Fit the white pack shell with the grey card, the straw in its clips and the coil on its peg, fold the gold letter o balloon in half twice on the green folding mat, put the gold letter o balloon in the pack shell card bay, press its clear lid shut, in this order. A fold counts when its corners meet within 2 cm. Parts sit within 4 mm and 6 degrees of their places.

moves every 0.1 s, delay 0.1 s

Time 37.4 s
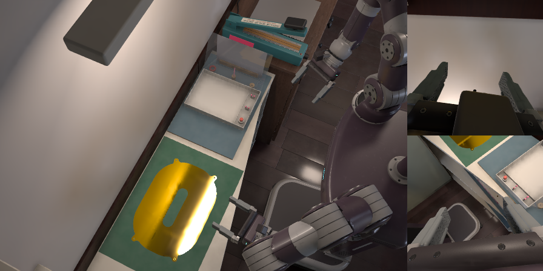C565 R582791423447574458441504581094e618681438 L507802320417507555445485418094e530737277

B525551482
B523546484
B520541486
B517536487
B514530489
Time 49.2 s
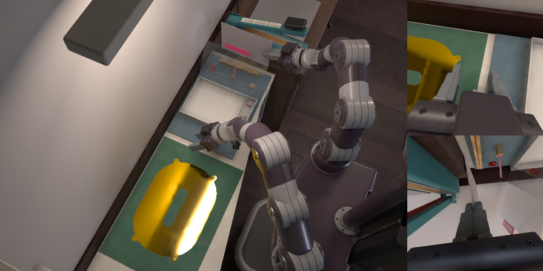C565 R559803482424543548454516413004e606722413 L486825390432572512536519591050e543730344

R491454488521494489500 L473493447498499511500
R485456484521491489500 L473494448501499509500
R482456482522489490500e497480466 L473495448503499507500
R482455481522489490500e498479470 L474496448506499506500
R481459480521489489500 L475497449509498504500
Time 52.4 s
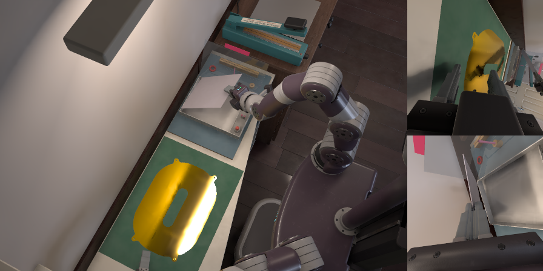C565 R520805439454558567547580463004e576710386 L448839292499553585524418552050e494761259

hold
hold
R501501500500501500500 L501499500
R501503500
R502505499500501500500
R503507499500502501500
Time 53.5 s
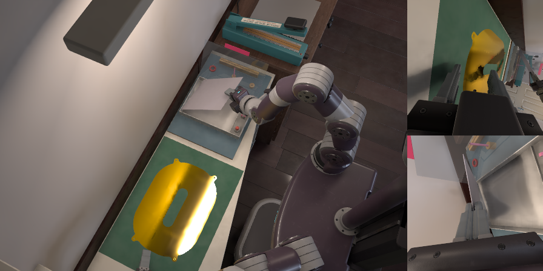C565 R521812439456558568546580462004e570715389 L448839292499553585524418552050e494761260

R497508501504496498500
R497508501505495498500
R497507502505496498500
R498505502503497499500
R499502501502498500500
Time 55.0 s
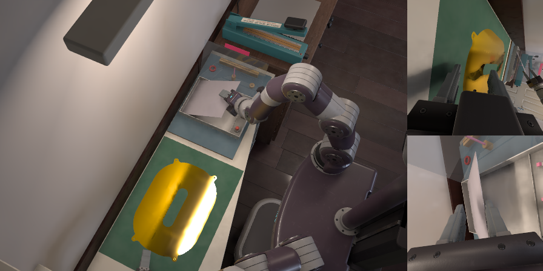C565 R520821438463568564568567469036e565718391 L448839292499553585524418552050e494761260

R510521495494500488500
R510522496493500488500
R509521496494500489500
R508519497495500490500
R507515497496500492500
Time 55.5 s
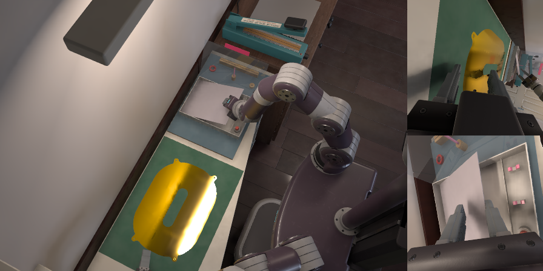C565 R524833436480580556580546462036e559722394 L448839292499553585524418552050e494761260

R506511497497500494500
R507506497
R508501497
R508497498
R507494498
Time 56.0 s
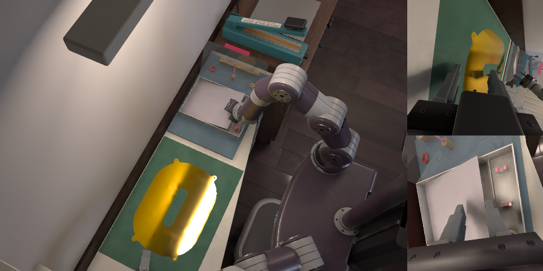C565 R527836434484583554582541461036e558723394 L448839292499553585524418552050e494761260

R504488499
R501482501
R500484501
R500490501
R500495501
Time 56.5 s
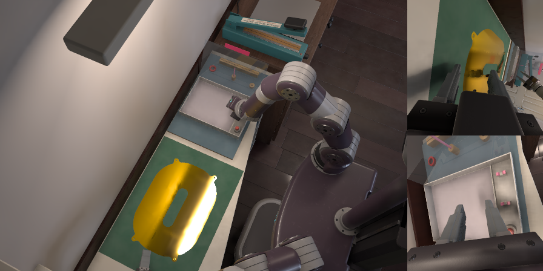C565 R528829434484583554583541461036e563717392 L448839292499553585524418552050e494761260

hold
hold
hold
R508499502502497500494
R516499503505493500500
R526499505509488500500
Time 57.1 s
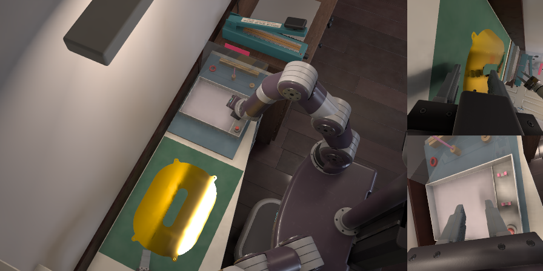C565 R530829435482581555584542465030e564717392 L448839292499553585524418552050e494761260

R535499506512483501500
R539499505513480501500
R539500504513478501500e523512522 Le499501500
R538500505514477501500e531516530 Le498500500
R536500508514478501500e542519535 Le498499500
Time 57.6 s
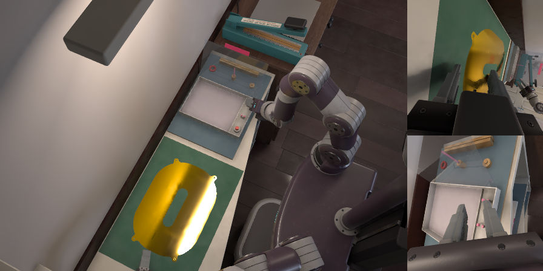C565 R549828438460567562588546507030e577722402 L448839292499553585524418552050e494761259

R531500513513478501500e552518537 Le499498500
R526500518512477501500
R520500525511477500500
R516501532510476499500
R511503537509476497500
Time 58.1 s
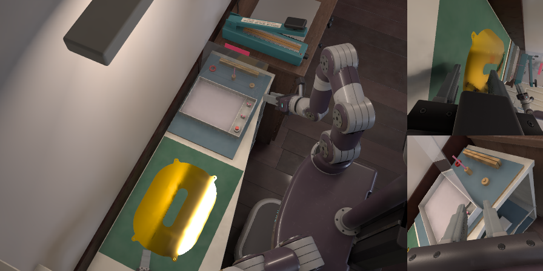C565 R563829449434553553575540553030e604730420 L448839292499553585524418552050e494760259

R507504539509476497500
R498503536510477497500
R488503530510478498500
R477503523510479500500
R469502517511481502500
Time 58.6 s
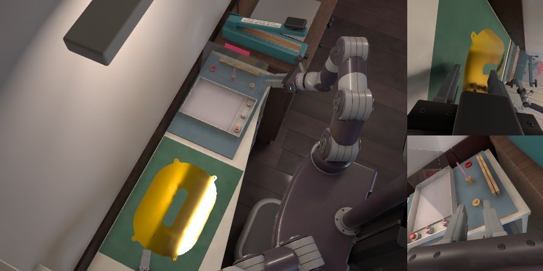C565 R561831468418549530545525586030e609738431 L448839292499553585524418552050e494760259

R463502513511482503500
R462501509511484503500
R470500506508489502500
R482500503505493502500
R491499500
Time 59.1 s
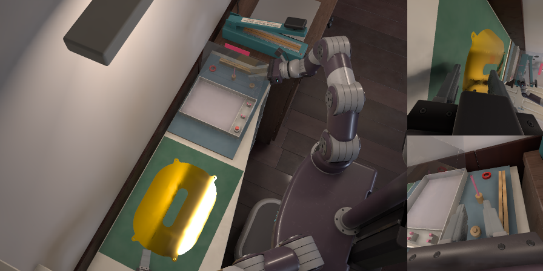C565 R543832474410542513518510598030e600746437 L448839292499553585524418552050e494760259

hold
hold
hold
R500499500
hold
hold
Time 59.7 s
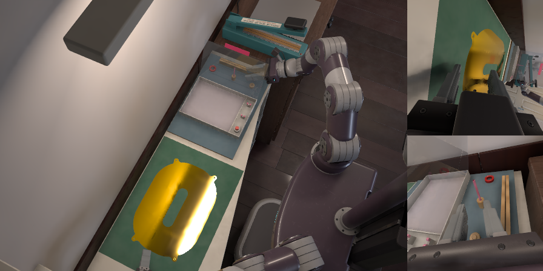C565 R542832474409541512516509598030e600747437 L448839292499553585524418552050e494760259

R500499499
hold
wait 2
R497499502501498500500
R493500503502496499500
R487501505504493498500
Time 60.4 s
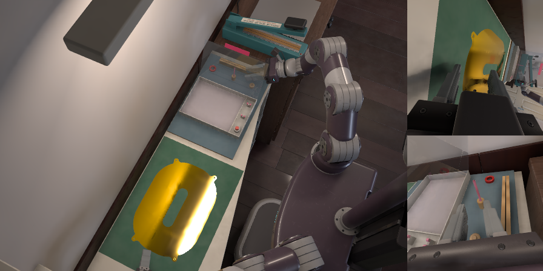C565 R541832474409541510514508599030e599747438 L448839292499553585524418552050e494760259

R482502508505491498500
R481503508504491499500
R482504505503493499500
R486506503
R490506501501499500500
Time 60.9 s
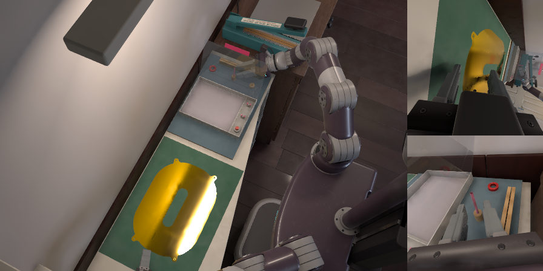C565 R530834477410543500500501600030e592753440 L448839292499553585524418552050e494760259

R493504500
R496503499
R499501500
hold
hold
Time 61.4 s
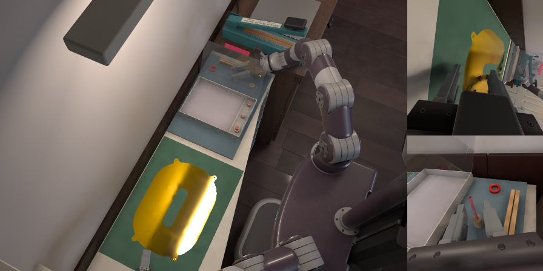C565 R527837478410543499499500600030e591755441 L448839292499553585524418552050e494760259

hold
hold
R501499499
hold
R501499499
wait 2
R501499500500500500497
R501499499500500500496
hold
R501499499500500500497
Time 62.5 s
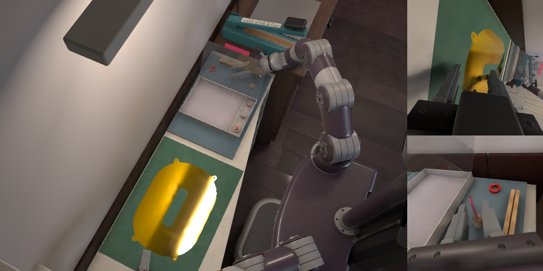C565 R528837477410543500500500600026e591754440 L448839292499553585524418552050e494760259

hold
R501499500500500500497
hold
R500499500500500501497
hold
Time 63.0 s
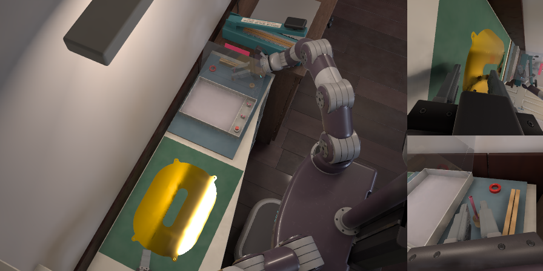C565 R528837477410543500500500600017e591755440 L448839292499553585524418552050e494760259

R501499499500500500497
hold
R501499500500500500497
hold
R501499500500500500497
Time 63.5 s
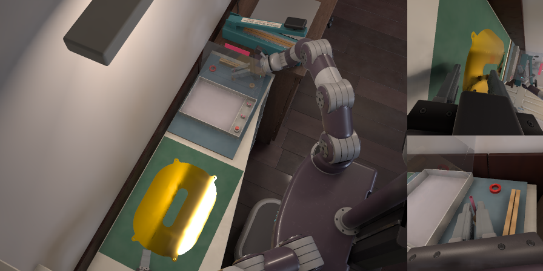C565 R528837477410543499500500600011e591755440 L448839292499553585524418552050e494760259

hold
R501499499500500500497
hold
hold
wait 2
R500499499500500500508
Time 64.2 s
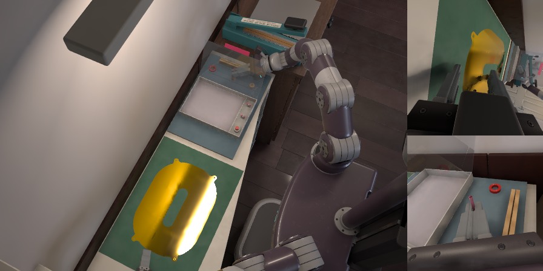C565 R528837477410543500500500600003e591754440 L448839292499553585524418552050e494760259

hold
R501498500
R501495500
R501490499
R501482499
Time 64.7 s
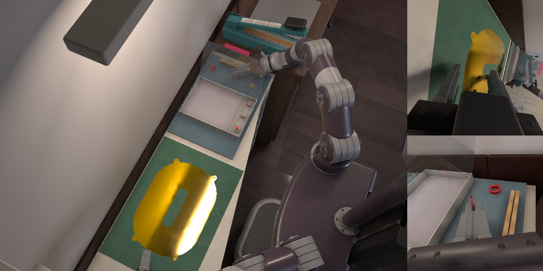C565 R528835477410543500500500600004e591753440 L448839292499553585524418552050e494760259

R503476499
R515479496503498496500
R530486492507496492500
R542493488510495489500
R551498486511494487500
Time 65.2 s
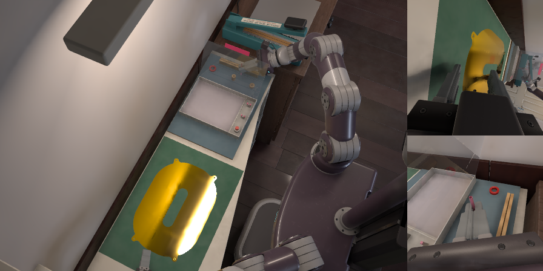C565 R539826474414552501496490599004e597740434 L448839292499553585524418552050e494760259

R555499485512493486500
R552500484511492485500
R543500481511491483500
R531501476511491482500
R515501469511490482500
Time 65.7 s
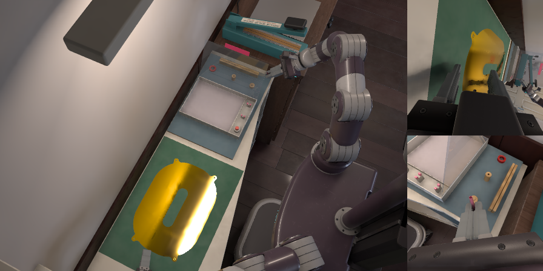C565 R564826465432573505477472593004e606727423 L448839292499553585524418552050e494760259

R502500462510488481500
R490500457509487479500
R482500455509486479500
R479500455509485479500
R478501458509485480500
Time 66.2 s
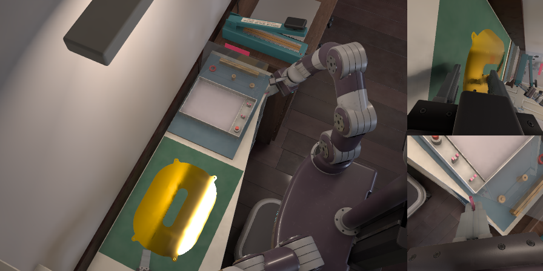C565 R558826442463592509445470578004e595714404 L448839292499553585524418552050e494760259

R477506469510484483500
R475512482510483486500
R474518495510482490500
R474520504510482493500
R480514507508487496500
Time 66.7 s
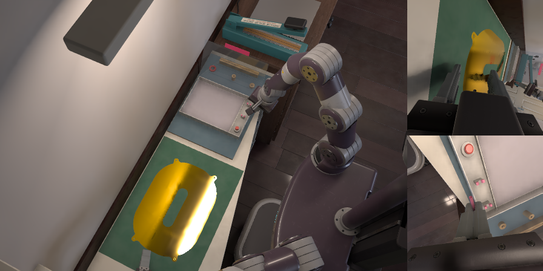C565 R545835433482596519417475550004e574714404 L448839292499553585524418552050e494760259

R488508505505492498500
R495503503
R499500501501499500500
hold
hold
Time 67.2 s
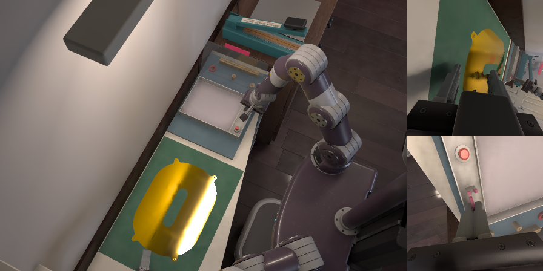C565 R541837434482596523413474542004e570717405 L448839292499553585524418552050e494760259

hold
hold
R502500501
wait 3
R501502501
R501505501499500500500
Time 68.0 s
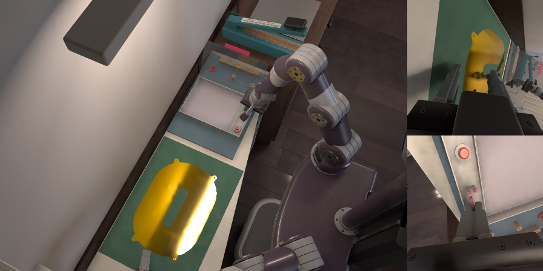C565 R541838435483596523413474542004e570717406 L448839292499553585524418552050e494760259

R500508502
R499510503
R499510502
R499508501
R500507501499500501508e499509501 Le500500500
